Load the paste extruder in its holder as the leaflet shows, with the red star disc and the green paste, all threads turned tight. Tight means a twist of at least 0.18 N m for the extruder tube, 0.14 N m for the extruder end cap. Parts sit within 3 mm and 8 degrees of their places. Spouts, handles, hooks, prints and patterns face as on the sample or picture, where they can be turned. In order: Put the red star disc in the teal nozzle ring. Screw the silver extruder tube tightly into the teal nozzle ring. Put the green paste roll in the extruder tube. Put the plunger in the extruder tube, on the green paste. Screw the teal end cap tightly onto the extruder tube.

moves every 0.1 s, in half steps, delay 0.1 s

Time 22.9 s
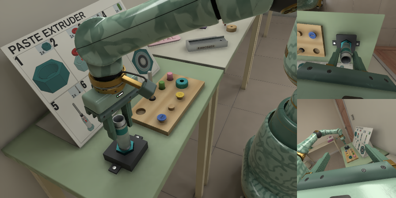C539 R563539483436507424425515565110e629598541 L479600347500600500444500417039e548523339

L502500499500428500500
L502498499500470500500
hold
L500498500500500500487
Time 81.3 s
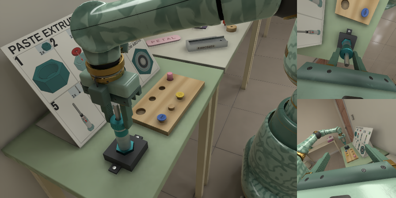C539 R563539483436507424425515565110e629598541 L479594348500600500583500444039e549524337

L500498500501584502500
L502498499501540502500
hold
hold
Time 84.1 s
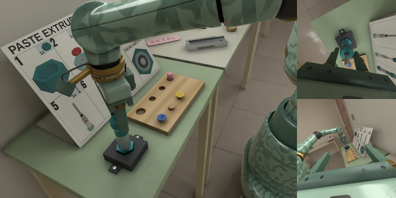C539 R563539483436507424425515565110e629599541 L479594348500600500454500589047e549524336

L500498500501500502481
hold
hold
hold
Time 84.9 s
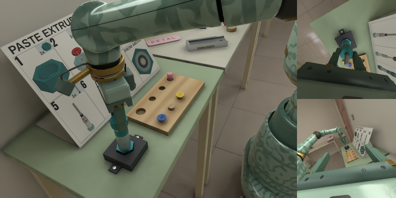C539 R563539483436507424425515565110e629599541 L479594348500600500465500594039e549524336

L500498500498604501500
L502498499500606500500
L502500499501606502500e501502496
L500500500499606502500
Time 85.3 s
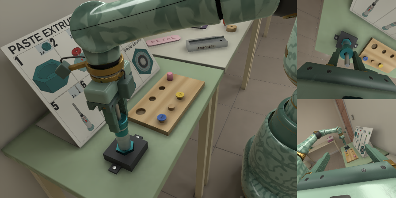C539 R563539483436507424425515565110e629599541 L479594348500600500540500592039e549523337

L500500500499606502500
L500500500498606501500e501504498
L500500500500604500500
L500500500501604502500
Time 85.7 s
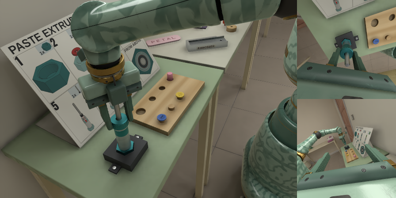C539 R563539483436507424425516565110e629598541 L479594348500600500592500539039e549524337

L500500500501606502500
L500498500499580502500
L502498499498538501500
hold
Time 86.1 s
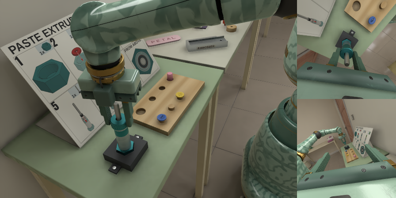C539 R563539483436507424425516565110e629598541 L479594348500600500598500478038e549524337

hold
L500498500500504500520
hold
hold
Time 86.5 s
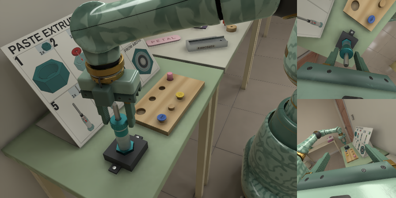C539 R563539483436507424425515565110e629598541 L479594348500600500597500476058e549524337

L502500499
hold
hold
L502494499
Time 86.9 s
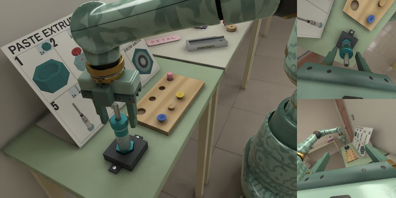C539 R563539483436507424425515565110e629598541 L479594348500600500597500476058e549524337

L502468499
L504440501501500502500e510478493
L514424505497494513500e534472466
L526422505496488522500
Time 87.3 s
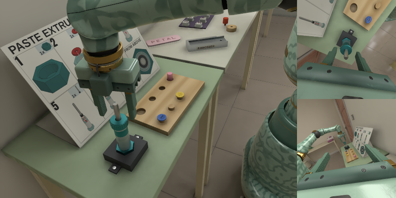C539 R563539483436507424425516565110e629598541 L479586348499600500597501476058e550521336

L544430509497486528500
L558442513497486528500
L564456515495486528500
L564470515495486526500
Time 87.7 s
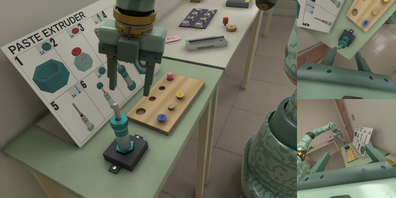C539 R563539483436507424425515564110e629599541 L489572350478598496597521485058e564518322

L553486512496486524500
L540500510498488521500
L520504505
L507502502499498502500
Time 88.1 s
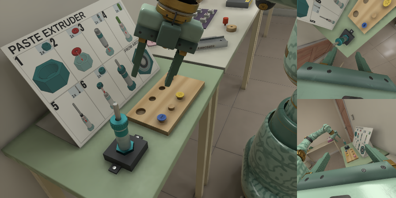C539 R563539483436507424425515565110e629598541 L499570353462592491593537493058e575526312

hold
L502500499500500500500
hold
hold
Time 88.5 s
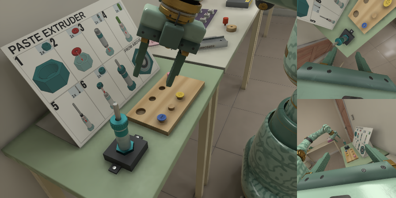C539 R563539483436507424425515565110e629598541 L499570353462592491592538493058e576527312

hold
hold
hold
hold
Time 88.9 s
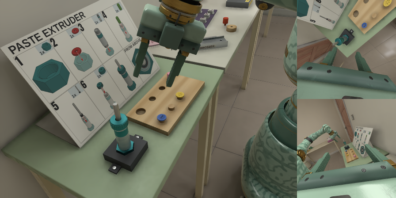C539 R563539483436507424425515565110e629598541 L499570353462592491592538493058e576528312

hold
hold
hold
hold
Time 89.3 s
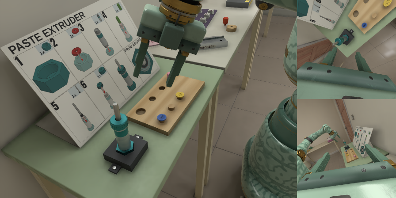C539 R563539483436507424425515565110e629598541 L499570353462592491592538493058e576528312

done
